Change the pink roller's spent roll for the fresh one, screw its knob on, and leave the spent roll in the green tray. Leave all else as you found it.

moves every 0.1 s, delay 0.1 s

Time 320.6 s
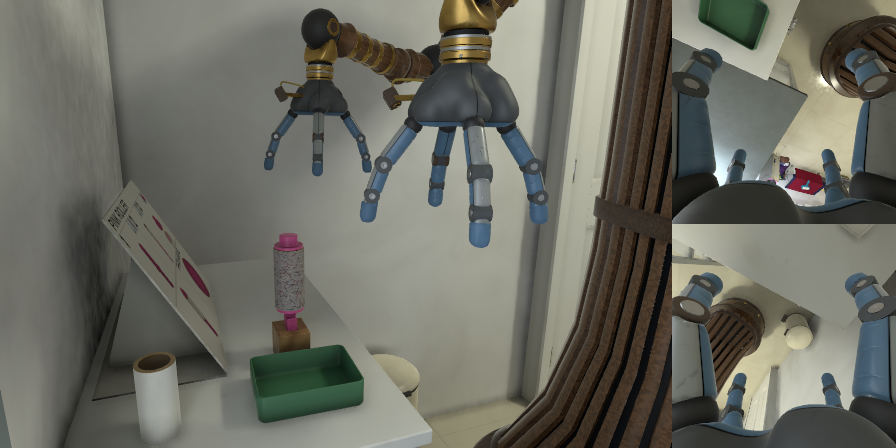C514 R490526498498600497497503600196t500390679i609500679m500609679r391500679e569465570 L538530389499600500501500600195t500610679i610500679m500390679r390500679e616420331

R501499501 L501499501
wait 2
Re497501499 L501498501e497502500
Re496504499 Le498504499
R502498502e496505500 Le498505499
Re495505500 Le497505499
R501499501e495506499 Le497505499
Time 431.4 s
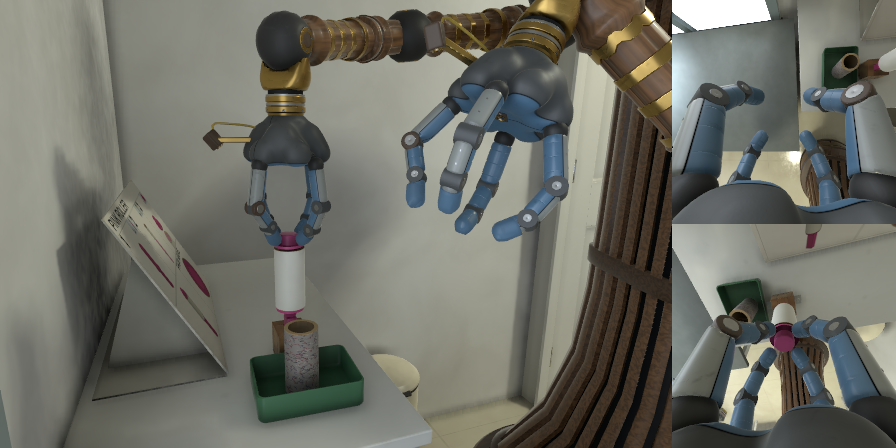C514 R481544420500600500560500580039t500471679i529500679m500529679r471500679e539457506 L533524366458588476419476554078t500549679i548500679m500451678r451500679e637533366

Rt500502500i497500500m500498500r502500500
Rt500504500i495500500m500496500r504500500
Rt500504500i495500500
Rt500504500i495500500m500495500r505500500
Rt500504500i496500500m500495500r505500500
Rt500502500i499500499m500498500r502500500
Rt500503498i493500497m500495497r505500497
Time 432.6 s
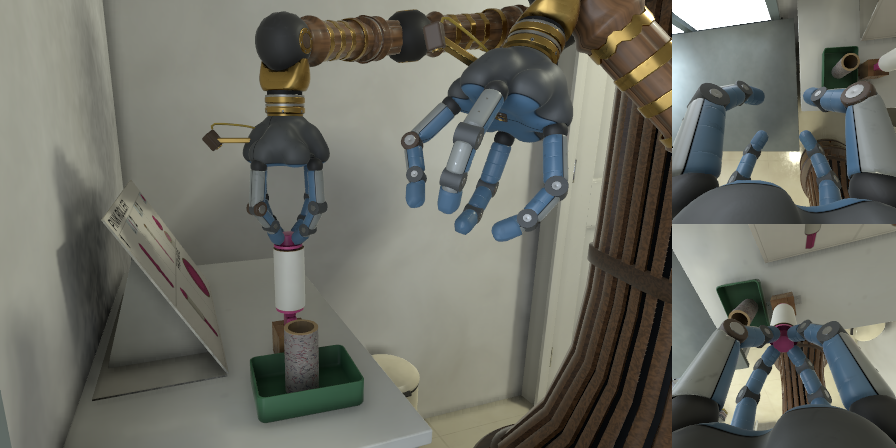C514 R480545420500600500561500580023t500479677i521500678m500521677r478500677e539457506 L533524366458588476419476554078t500549679i548500679m500451678r451500679e637533366

R502498501499537500500
R502498501499545500500m500482490e503501494
R502498502500543500500
R502498501500527500500
R502499501
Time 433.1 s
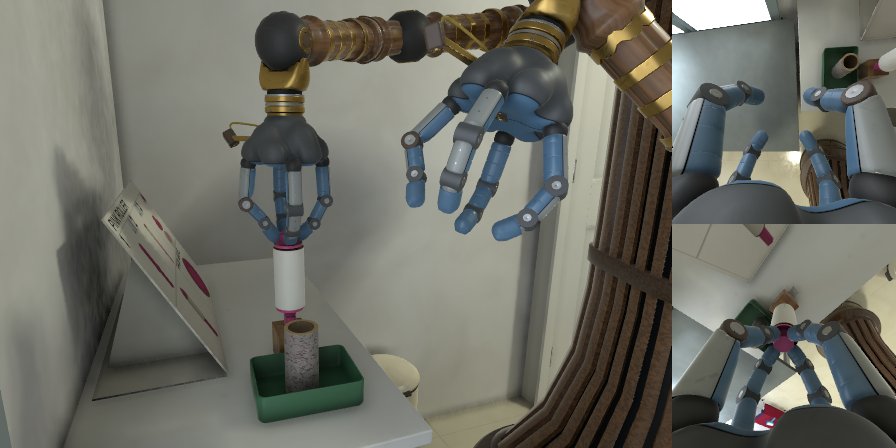C514 R480544420500600500597500524023t500479677i521499678m500521677r478500677e540457506 L533524366458588476419476554078t500549679i548500679m500451678r451500679e637533366

R502499502500501500500
hold
Rt500509496i485501492m500486493r514500493
R501498501500497500500t500503499i495500498m500495498r505500498
R501498501500494500500t500499500i501500500m500501500r499500500
R502497502500490500500i501500500m500501500
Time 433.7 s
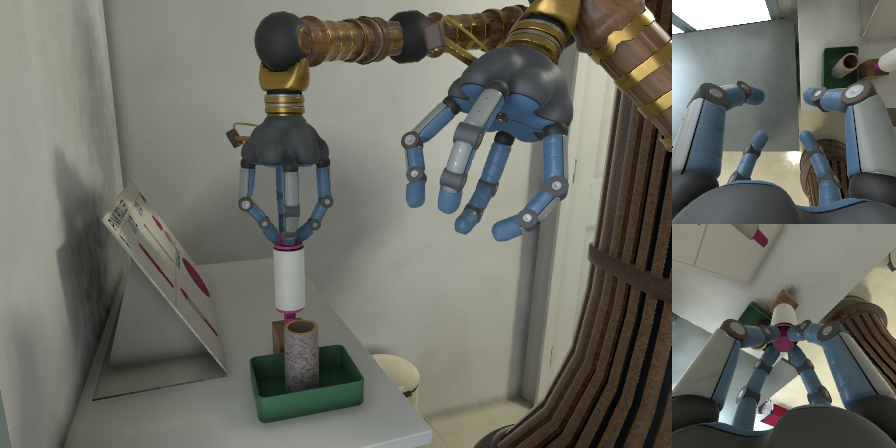C514 R480545420500600501597500523024t500478678i521500678m500522678r478500678e540458505 L533524366458588476419476554078t500549679i548500679m500451678r451500679e637533366

R502496502499484500500t500498499i502500499m500502499r498500499e501497496
R501497502499475500500t500498499i502500499m500502499r498500499
R501499502500468501500t500496500i503500500m500504500r496500500
R502500502500466500500i505500500
R502500502500468500500t500497501i505500501m500503501r497500501
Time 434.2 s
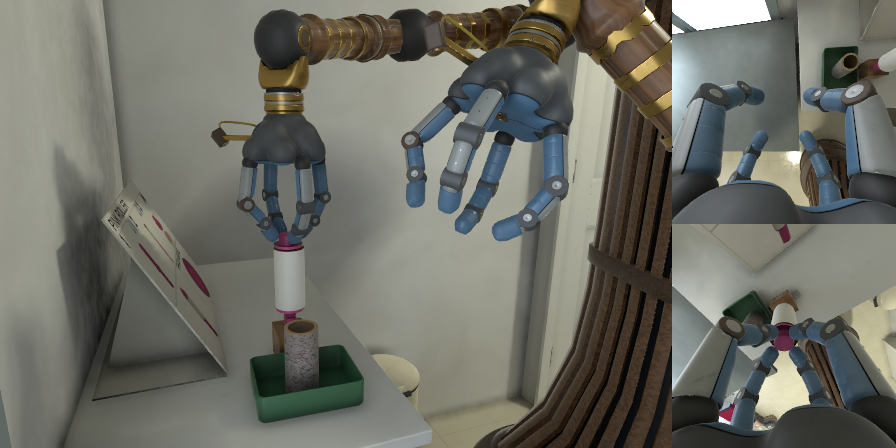C514 R480544420500600500582500558031t500475677i524500678m500525677r475500677e539457505 L533524366458588476419476554078t500549679i548500679m500451678r451500679e637533366

R502500502500480500500t500498501m500502501r498500501
Rt500498501m500502501r498500501
hold
hold
Rt500504500i495500500m500495500r504500500
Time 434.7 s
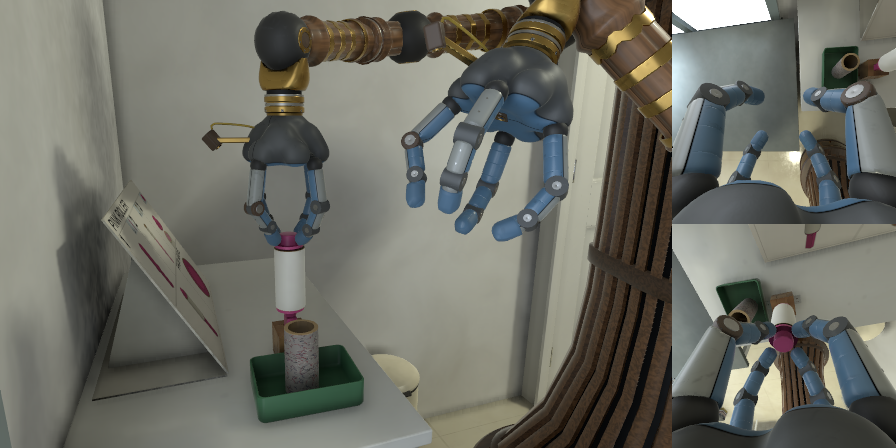C514 R480544420500600500560500580038t500471679i529500679m500529679r471500679e540458505 L533524366458588476419476554078t500549679i548500679m500451678r451500679e637533366

hold
Rt500505500i495500500m500495500r505500500
Rt500504500i495500500m500495500r505500500
Rt500502500i499500500m500499500r502500500
Rt500503498i494500497m500494497r506500497
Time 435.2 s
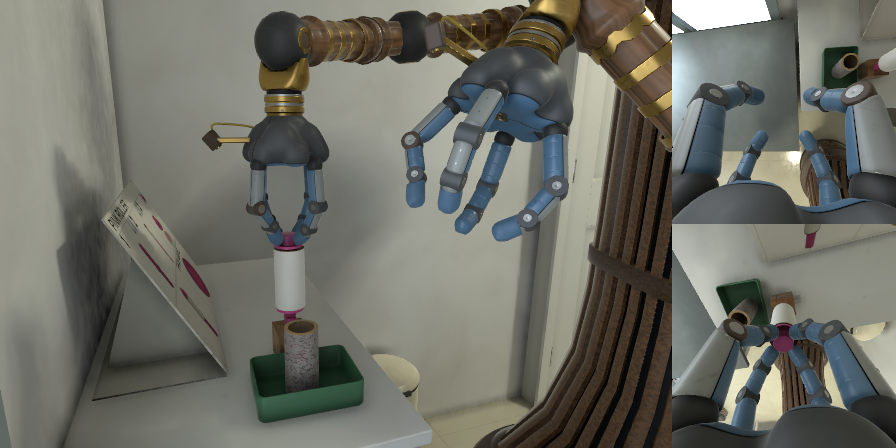C514 R480544420500600500560500580027t500477679i523500679m500523679r476500679e540458505 L533524366458588476419476554078t500549679i548500679m500451678r451500679e637533366

Rt500507496i489500494m500488494r511500494
Rt500509495i485500492m500485492r514500492
R502498501500510500500i487500493e504498492
R502498501500529500500
R501498501500542501500t500509495i487501493m500486492r514501493
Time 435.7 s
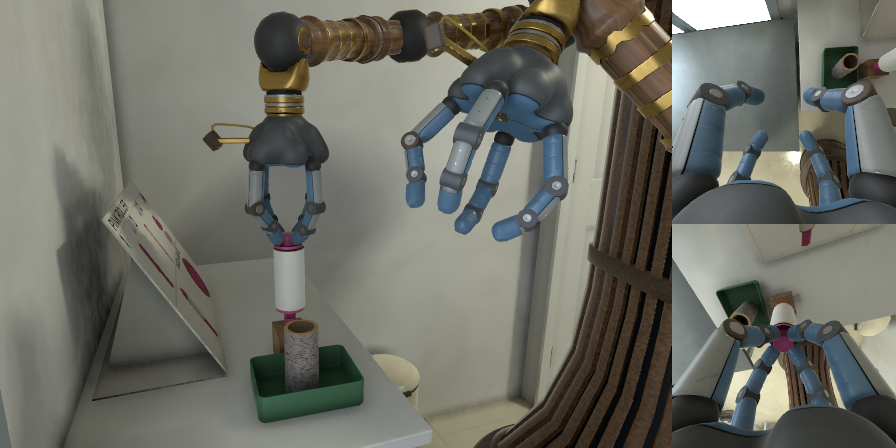C514 R480545420500600501570500572024t500478678i521499678m500521678r478500678e540457505 L533524366458588476419476554078t500549679i548500679m500451678r451500679e637533366

R501498502500546501500t500510494i484501491m499484491r516500491e504501495
R502498502499536500500t500512494i482501490m499482490r518500490
R502498502499517500500t500512493i481501489m499481489
R502499502500504500500
Rt500510495i485501492m499484492r515500492
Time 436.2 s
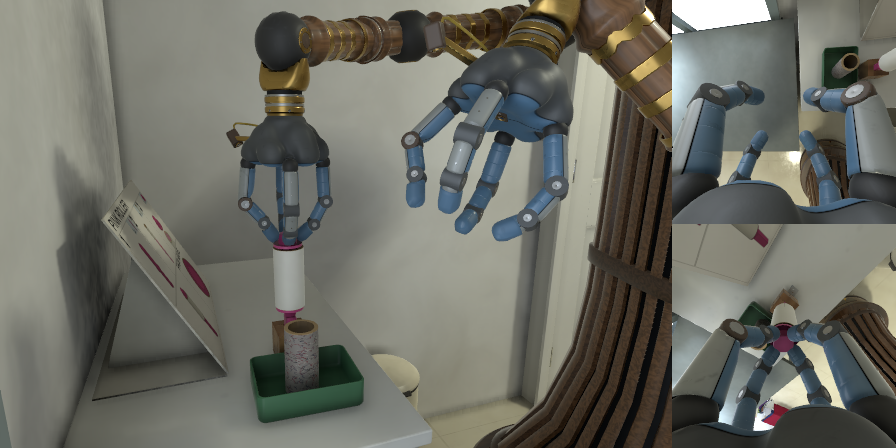C514 R480545420500600500598500521023t500478677i521499677m500521678r478500678e539457506 L533524366458588476419476554078t500549679i548500679m500451678r451500679e637533366

Rt500508497i488501494m499488494r512500494
R502498501500499500500t500504498i494500497m500494497r506500497
R501498502500496500500t500500499i499500500m500499500r501500500
R502498502500492500500t500499500i501500500m500501500r499500500
R502497501500487500500t500499500i501500500r499500500
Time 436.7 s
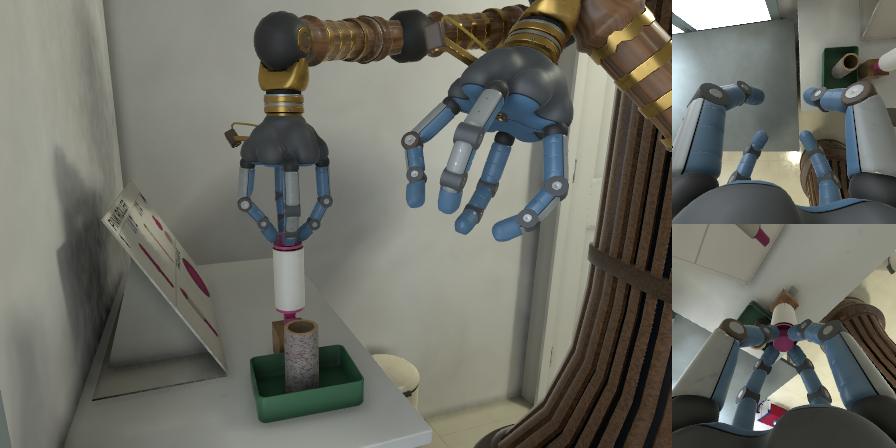C514 R480545420500600501597500525026t500477678i522499678m500522678r477500678e540457505 L533524366458588476419476553078t500549679i548500679m500451678r451500679e637533366

R502497501500480501500t500498499i502500499m500502499r498500499
R502498501500472501500t500498499i502500499m500502499r498500499e502498494
R502500502500468500500t500497500i503500500m500503500r497500500
R502500501499467500500i504500500m500504500
R502499501499474500500t500498501i504500501m500504501r497500501
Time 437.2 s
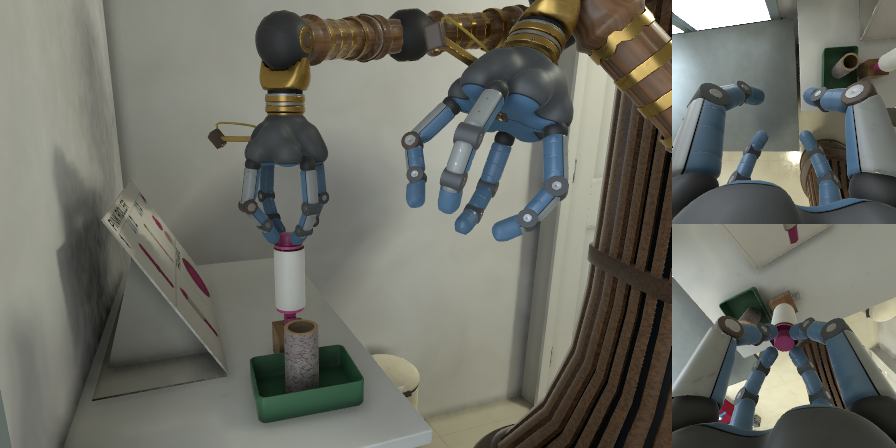C514 R481544420500600500574500567032t500474677i525500678m500525678r474500678e540457505 L533524366458588476419476554078t500549679i548500679m500451678r451500679e637533366

R501499502500488500500t500498501
Rt500498501i502500501m500502501r498500501
R502499502500500500500
Rt500499500i501500500m500501500r499500500
Rt500499500m500501500
Rt500504500i496500500m500495500r505500500
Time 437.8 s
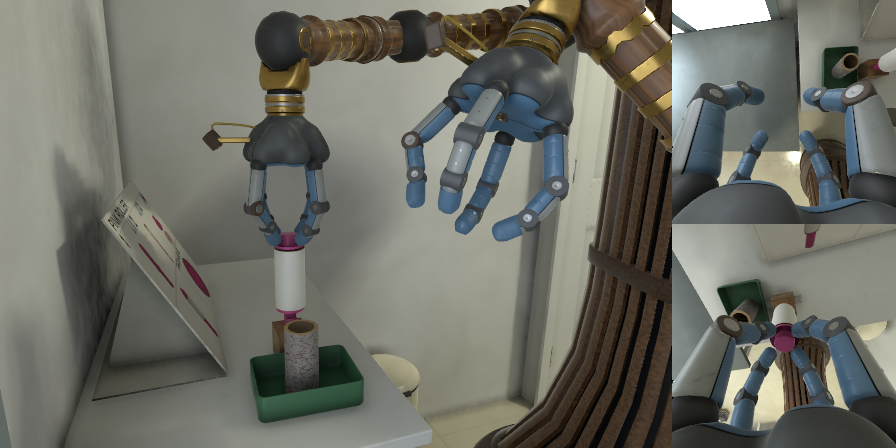C514 R481545420500600500561500579038t500471678i529500678m500529679r471500679e540457505 L533524366458588476419476554078t500549679i548500679m500451678r451500679e637533366

Rm500495500r504500500
Rt500504500m500495500r504500500
Rt500504500i495500500m500495500r505500500
Rt500502500i498500500m500499500r502500500
Rt500504498i494500497m500494497r506500497
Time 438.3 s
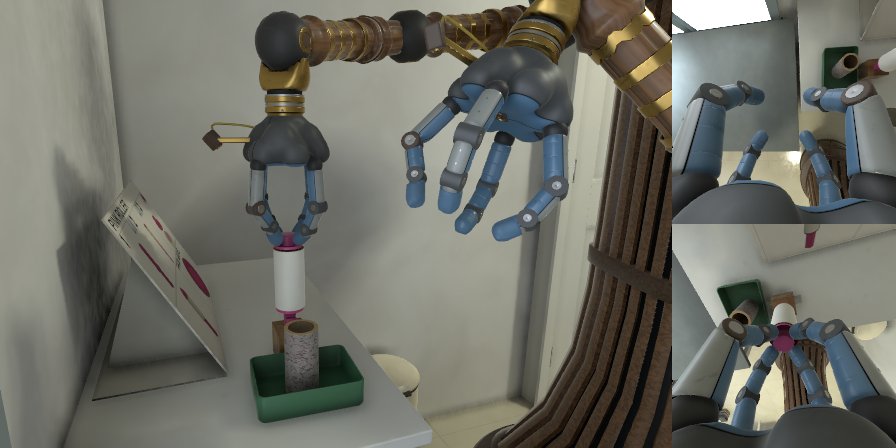C514 R480545420500600500561500579027t500476679i524500679m500523679r476500679e540457505 L533524366458588476419476554078t500549679i548500679m500451678r451500679e637533366

Rt500508495i487500493m500486492r513500493
Rt500513493i480500489m500479488r520500489
R502498501500510500500t500513493r519500489
R502498501500529500500
R502499502500542500500i482501490e504499492
R502499502500545500500
R501498502500535501500
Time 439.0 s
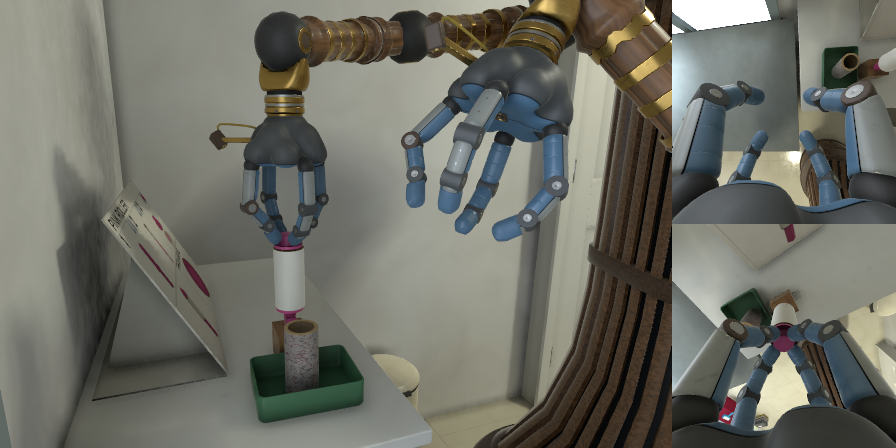C514 R481545420500600500586500550023t500478677i521499677m500521678r479500677e540457505 L533524366458588476419476554078t500549679i548500679m500451678r451500679e637533366

R502498502500516500500
hold
R502498501500500500500
hold
hold
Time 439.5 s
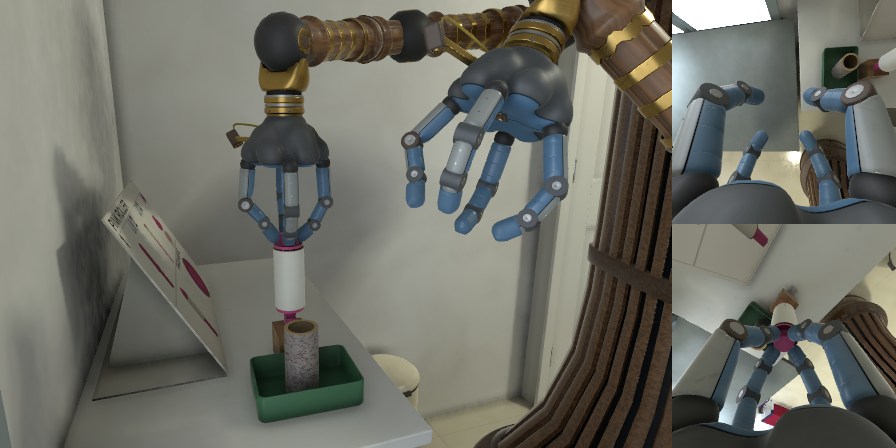C514 R481545420500600501598500521023t500479677i521499677m500521678r479500677e540457505 L533524366458588476419476554078t500549679i548500679m500451678r451500679e637533366

hold
R502498502499498500500t500506497i490501495m500490495r509500495
R502498502499494500500t500501500i499500500m500499500r501500500
R502497502500489500500t500499500i501500500m500501500r499500500
R502497502500484500500t500498500i502500500m500501500r499500500
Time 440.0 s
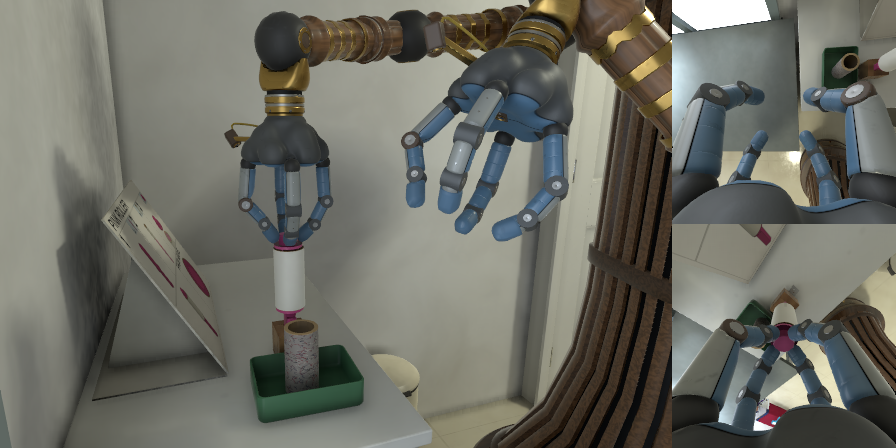C514 R481545420500600500596500527025t500478678i522499678m500522678r478500678e540457505 L533524366458588476419476554078t500549679i548500679m500451678r451500679e637533366

R502498502500476500500t500498499i502500499m500502499r498500499
R502499502500470500500t500497499i502500499m500502499r498500499e504499495
R502500502500467500500i503500500m500503500r497500500
R501500502500468501500t500497501i504500501m500504501r496500501
R502500502500481500500t500497501m500504501r496500501
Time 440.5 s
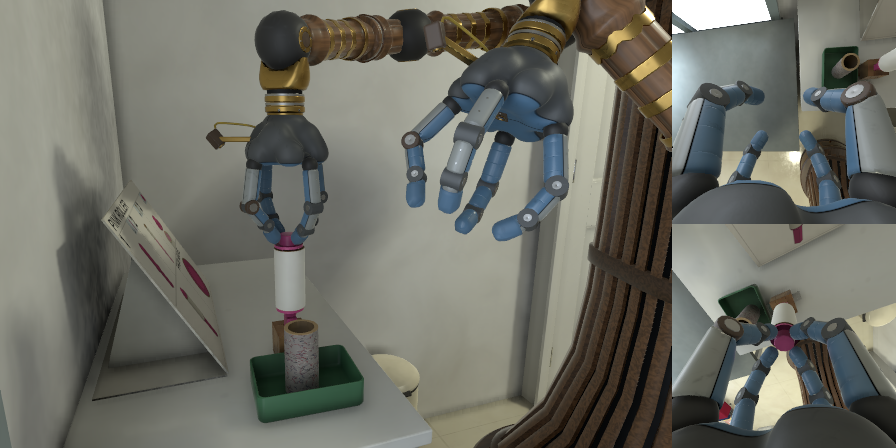C514 R481544420500600501570500572032t500474677i526500677m500525678r475499677e540457505 L533524366458588476419476554078t500549679i548500679m500451678r451500679e637533366

R501499502499494500500t500497501i503500501
Rt500498501
Rm500501501r499501501
Rt500502500i498500500m500498500r502501500
Rt500505500i496500500m500495500r504500500
Rr505500500
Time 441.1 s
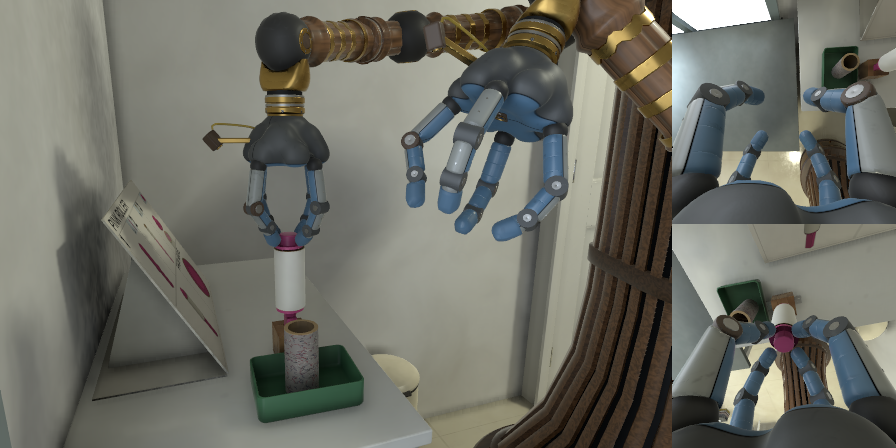C514 R480545420500600500561500579038t500471679i529500679m500529679r471500679e539457506 L533524366458588476419476554078t500549679i548500679m500451678r451500679e637533366

Rt500504500i496500500m500495500r504500500
Rt500505500i496500500m500496500r505500500
Rt500502500i498500500m500499500r501500500
Rt500503498i495500497m500494497r506500497
Rt500507495i488500493m500486492r513500493
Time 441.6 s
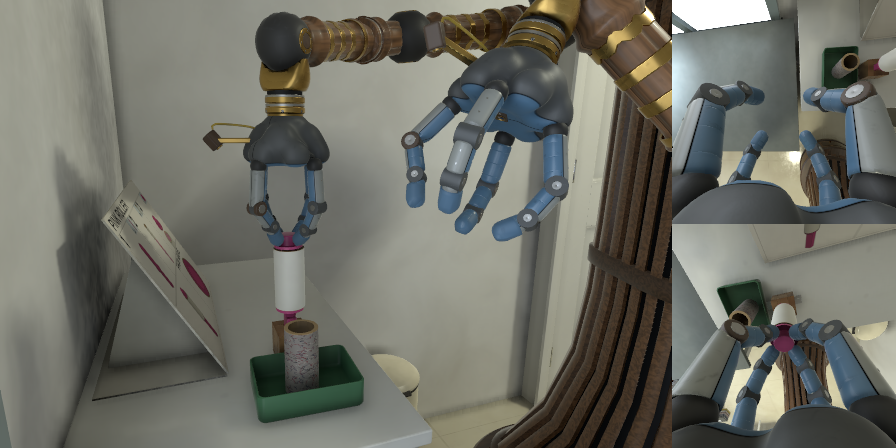C514 R480545420500600500561500579027t500477679i523500679m500523679r477500679e539457506 L533524366458588476419476554078t500549679i548500679m500451678r451500679e637533366

Rt500512493i482500490m500480489r519500489
R502498501i484500491m500482490
R502498501500503500500t500508496i489501494m500487493r513500493
R502498502500519500500
R502498502500537500500e503499491
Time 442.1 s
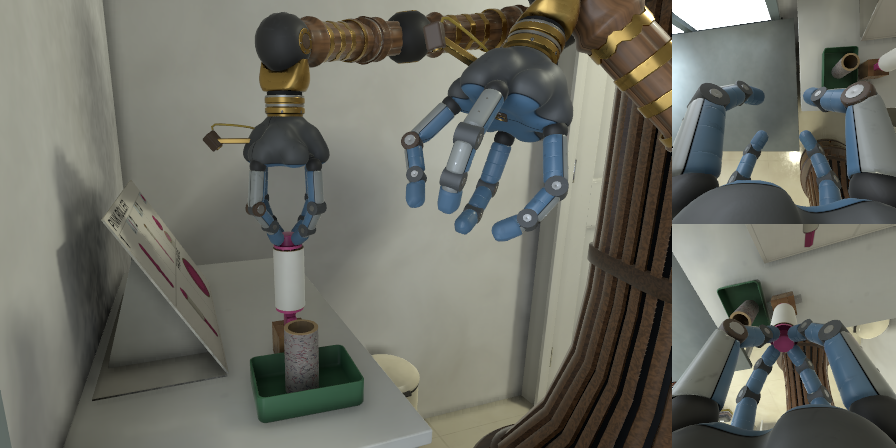C514 R481545420500600500566500575024t500478678i522499677m500521678r479500678e540458506 L533524366458588476419476554078t500549679i548500679m500451678r451500679e637533366

R502498502500544500500t500509496i487501494m500486493r514500493
R501498501500542500500t500510494i485501492m499484491r516500491
R502498502500526500500t500512494i483501491m499482490r518500490
R502498502t500513493i482501490m499480489r519500489
R501498502500501500500t500510495i486501492m499484491r516500492
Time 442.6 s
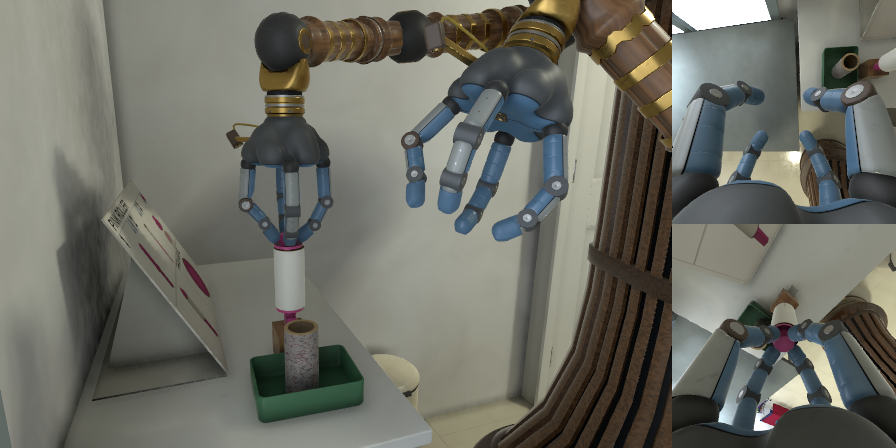C514 R481545420500600500598500521023t500479677i521500677m500521678r479500678e540457505 L533524366458588476419476554078t500549679i548500679m500451678r451500679e637533366

Rt500508496i489501494m499487493r512500493
hold
Rt500506497i491500496m499490495r510500495
R502498501500497501500t500502499i497500499m500496499r503500499
R502498501500494501500t500499500i501500500m500501500r499500500
R502497502500490500500t500499500
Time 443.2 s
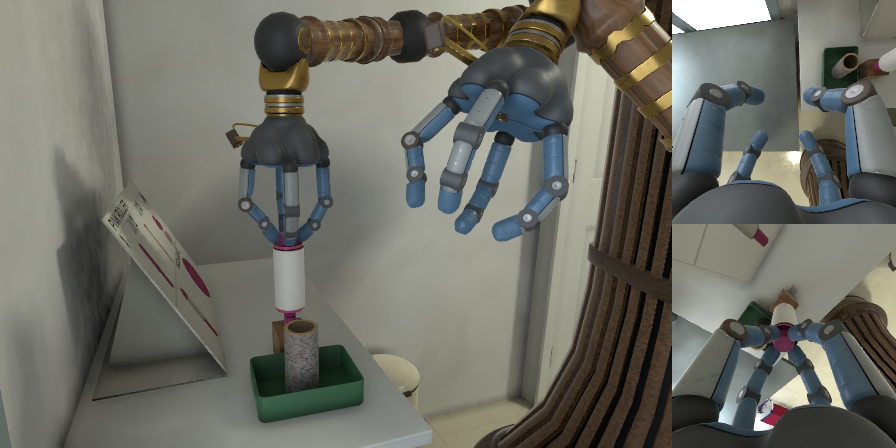C514 R480545420500600500597500523024t500478678i522500678m500522678r478500678e540457505 L533524366458588476419476554078t500549679i548500679m500451678r451500679e637533366

R503496502500484500500t500499499i502500499m500502499r499500499
R502497501500476500500t500498499i502500499m500502499r498500499e504498495
R502499501500470500500t500496500i504500500m500504500r496500500
R502500502500467500500t500497500i503500500m500503500
R502501502500468500500t500497501i503500501m500504501r496500501
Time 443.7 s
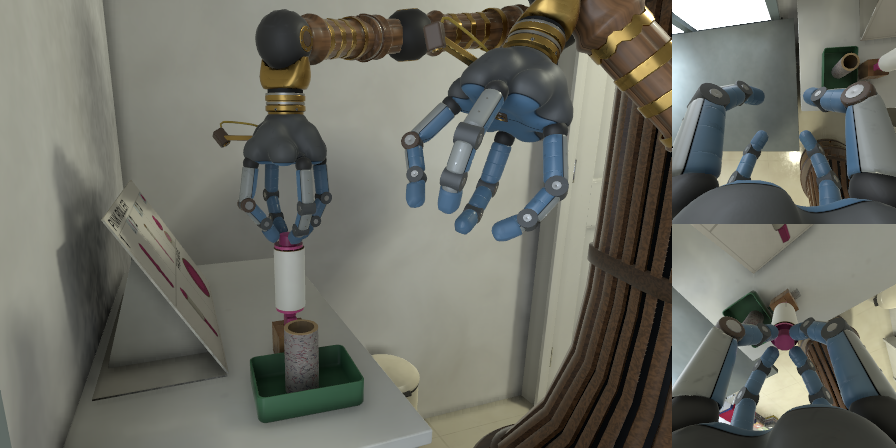C514 R481544420500600500582500557031t500475677i525500677m500525678r475500677e540457505 L533524366458588476419476554078t500549679i548500679m500451678r451500679e637533366

R501500502499481500500t500498501i502500501
R502499501499494500500t500498501i502500501r498500501
Ri502500501
Rm500501500
Rt500502500i499500500m500498500r502500500
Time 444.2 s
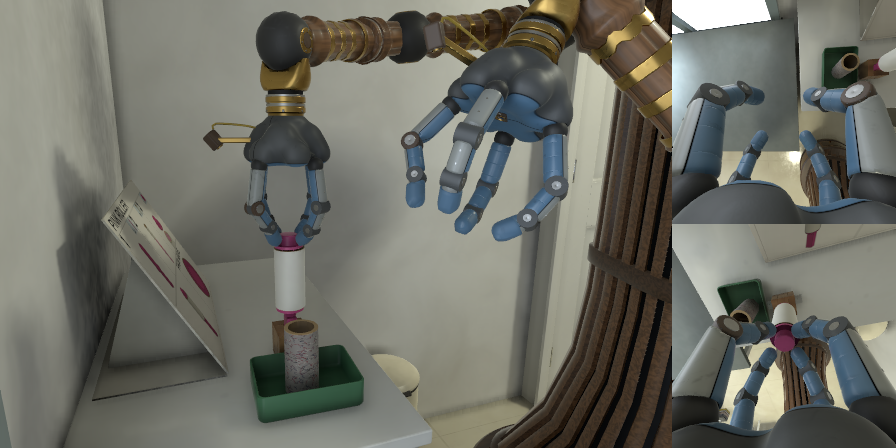C514 R481545420500600500561500579038t500471679i529500679m500529679r471500679e539458506 L533524366458588476419476554078t500549679i548500679m500451678r451500679e637533366

R501499502t500504500i496500500m500496500r505500500
Rt500504500
Rt500504500i496500500m500495500r505500500
Rt500504500i496500500m500495500r505500500
Rt500504500i496500500
Rt500503498i495500497m500495497r506500497
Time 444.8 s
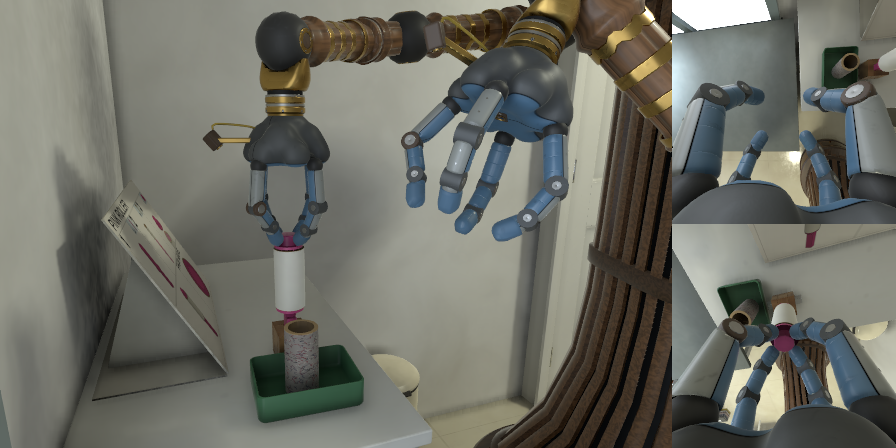C514 R481545420500600500561500579027t500477679i524500679m500524679r477500679e539458506 L533524366458588476419476554078t500549679i548500679m500451678r451500679e637533366

Rt500508495i487500493m500487492r513500492
R502499502500503500500t500513492i480500488m500480487r520500487
R502498502500519500500m500480489e503498492
R502498501500537500500r519500489
R502498501500544500500i481501490m499482490
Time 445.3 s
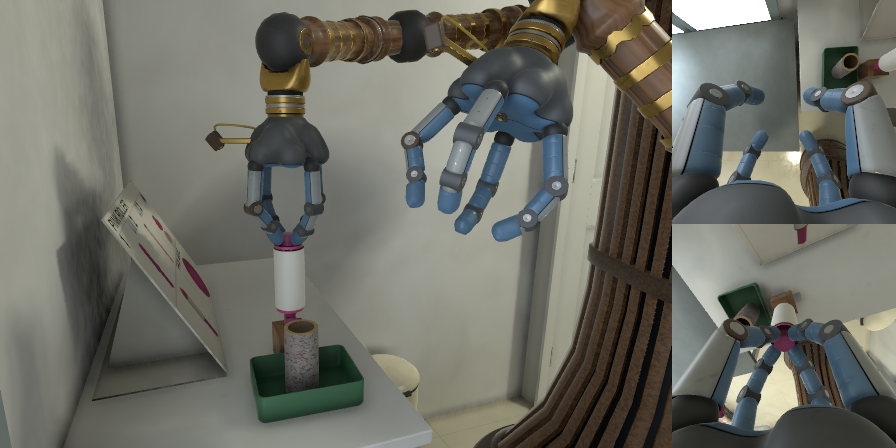C514 R481545420500600500576500565023t500479677i522499677m501521677r480500677e539457506 L533524366458588476419476554078t500549679i548500679m500451678r451500679e637533366

R502498502500542500500
R501498502500526500500
R502498502500509500500
hold
hold
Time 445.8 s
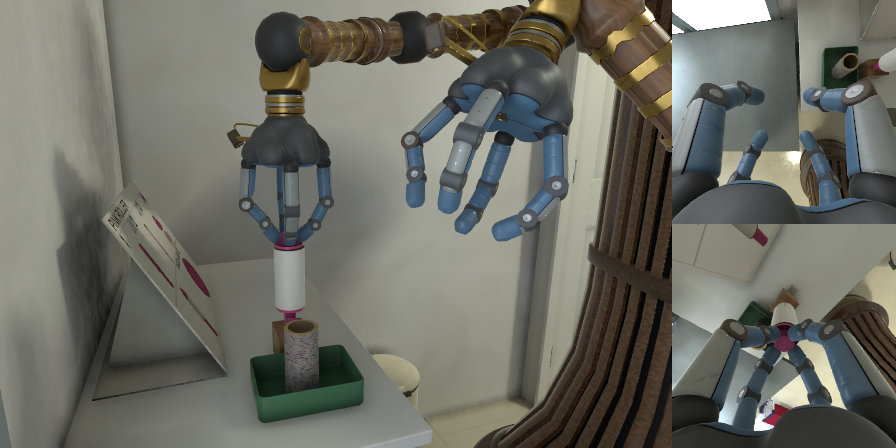C514 R481545420500600500598500520023t500479677i522499677m500521677r480500677e540458505 L533524366458588476419476554078t500549679i548500679m500451678r451500679e637533366

R501498501500497500500t500509495i486501492m499486492r514500492
R501498501500494500500t500503499i495500498m500495498r505500498e504497491
R502497502500489500500t500499500i501500500m500501500r499500500
R501496503500484500500t500499500i501500500m500501500r499500500
R501497502499476500500t500498499i502500499m500502499r499500499
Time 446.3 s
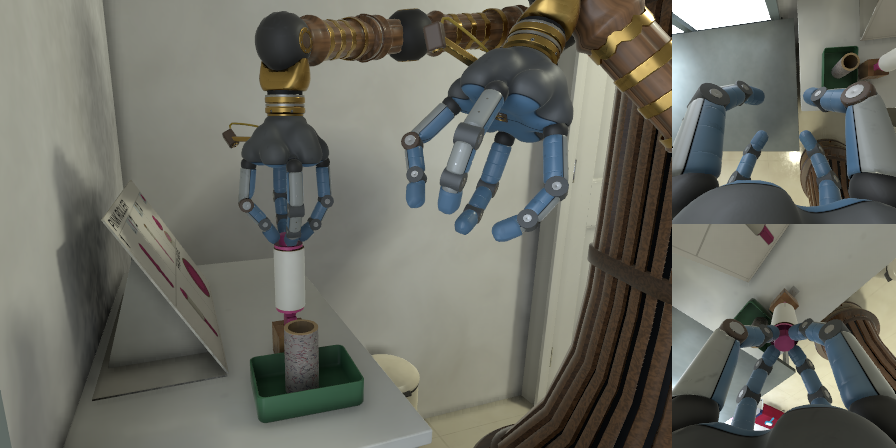C514 R481544420500600501594500533026t500477678i524500678m500523678r478500678e540457505 L533524366458588476419476554078t500549679i548500679m500451678r451500679e637534366

R502499502499469500500t500498499i502500499m500502499r498500499
R502500502500467500500t500496500i503500500m501503500r497500500
R501501502500469500500t500497500
R502500501500481500500m500502500r497500500e505500494
R502499502500493501500t500499501i502500501m500502501r497500501
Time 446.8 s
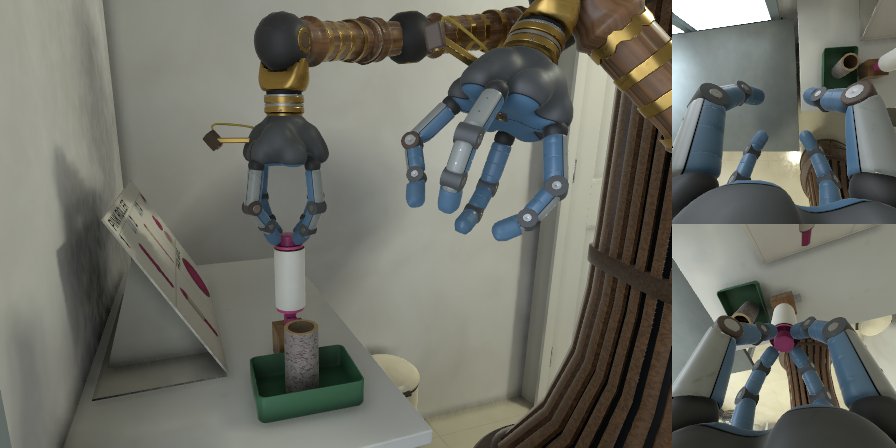C514 R480545420500600500563500578033t500473677i527500678m501526678r475500678e540458505 L533524366458588476419476554078t500549679i548500679m500451678r451500679e637533366

Rt500498501i502500501m500503501r497500501
Rt500498501i502500501m500503501r497500501
hold
R502499501i501500500
Ri501500500
R502500501
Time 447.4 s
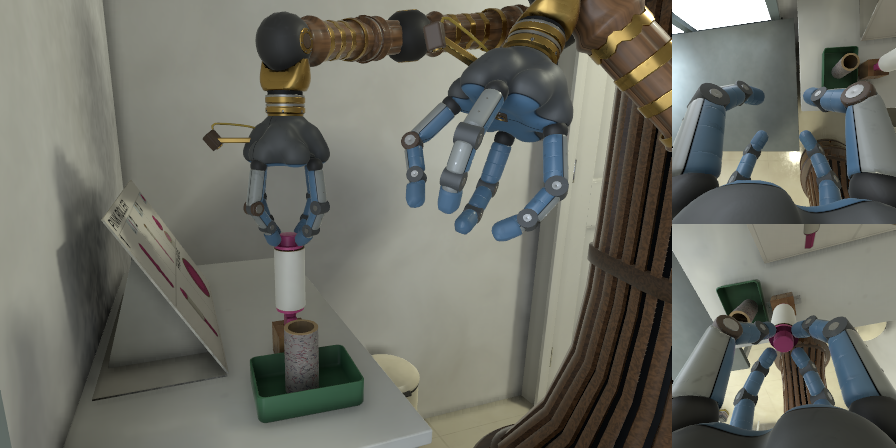C514 R480545420499600500561500579039t500471678i529500679m500529679r471500679e539457506 L533524366458588476419476554078t500549679i548500679m500451678r451500679e637533366

hold
Rt500499500
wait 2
Rt500504500i496500500m500495500r505500500
Rt500506500
Rt500504500i495500500r505500500
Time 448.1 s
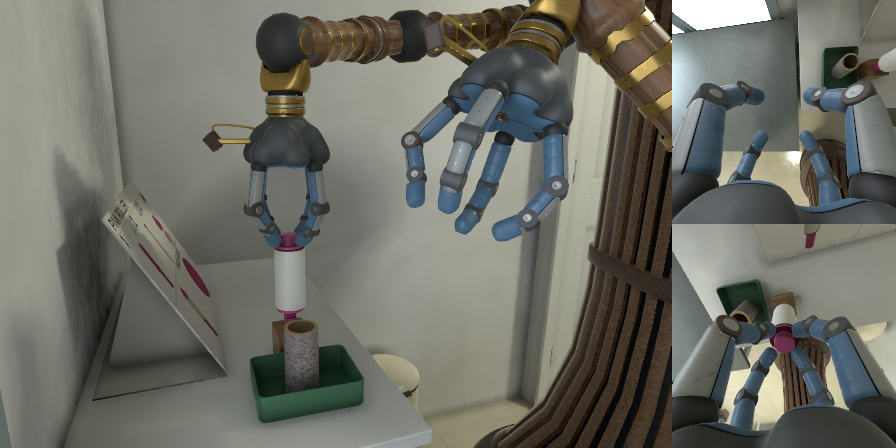C514 R481545420499600500561500579036t500472679i528500679m500528679r473500679e540457505 L533524366458588476419476554078t500549679i548500679m500451678r451500679e637533366

Rt500504500i495500500m500495500r505500500
Rt500504500i495500500m500495500r504500500
Rt500502499i497500498m500496498r504500498
Rt500506496i490500494m499490494r510500494
Rt500511494i483500490m500483490r517500490
R502498501500511500500t500509496i487501493m500487493r514500493
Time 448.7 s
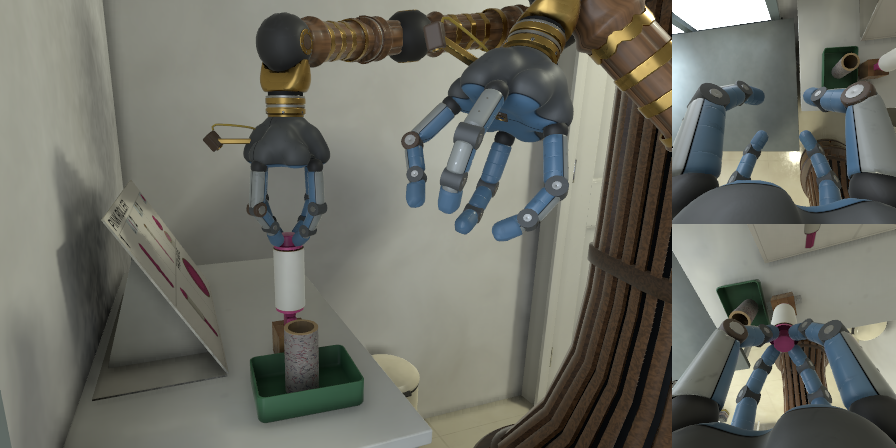C514 R481545420499600500561500579025t500477678i523500678m500522678r478500678e540457505 L533524366458588476419476554078t500549679i548500679m500451678r451500679e637533366

R502498501500529500500t500508496
R502498502500541500500i486501493m499486493r514500493e504501492
R502498502499545500500t500510494i484500491m499484491r516500491
R501498502499535500500t500511494i482500490m499482490r518500490
R501499502500517500500t500512493i481500489m499481489r519500489
